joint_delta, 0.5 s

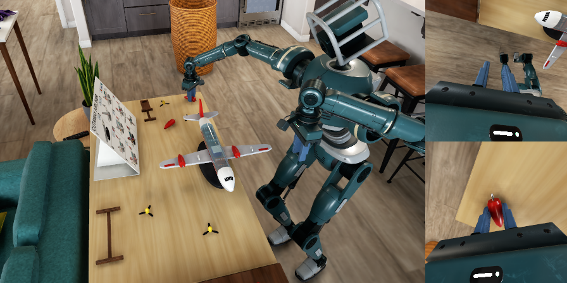R joints 65 86 -96 53 -71 64 -155, 296 -712 14, 0 0 -100, 88 48 0, 26. L joints 135 49 -108 103 -59 100 -143, 404 230 377, 1 0 -100, -26 -96 0, 29. Torso joints 375. Base. Camera 1022 782 1069, -39 -67 -64, -87 50 1

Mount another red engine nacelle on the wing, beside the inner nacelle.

R555604572721382582685489 B500500500
